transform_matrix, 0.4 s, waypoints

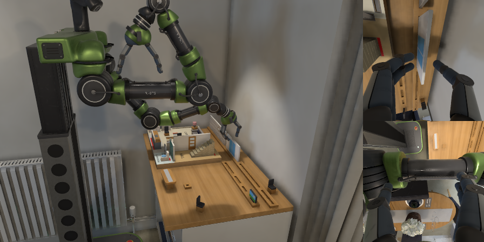R 243 -240 1440, 0 0 -100, 100 0 0, 126, tips 0 -75 146, 12 74 147, -12 74 147. L 766 72 980, 25 0 -97, 97 -1 25, 38, tips 0 29 146, 12 -27 146, -12 -27 147. Base. Camera 168 -1235 1636, 21 90 -37, 97 -22 1
right matrix: 0.000 1.000 -0.002 0.243 1.000 0.000 0.001 -0.240 0.001 -0.002 -1.000 1.440; gripper: 0.126; thumb: 0.000 -0.075 0.146; index: 0.012 0.074 0.147; middle: -0.012 0.074 0.147
left matrix: 0.005 0.969 0.246 0.766 1.000 -0.006 0.004 0.072 0.006 0.246 -0.969 0.980; gripper: 0.038; thumb: 0.000 0.029 0.146; index: 0.012 -0.027 0.146; middle: -0.012 -0.027 0.147
base: 0.000 0.000 0.000

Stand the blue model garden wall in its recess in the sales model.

right matrix: 0.000 1.000 -0.002 0.243 1.000 0.000 0.002 -0.240 0.002 -0.002 -1.000 1.440
left matrix: 0.005 0.967 0.256 0.768 1.000 -0.005 0.000 0.071 0.001 0.256 -0.967 0.942; gripper: 0.039; middle: -0.012 -0.026 0.147
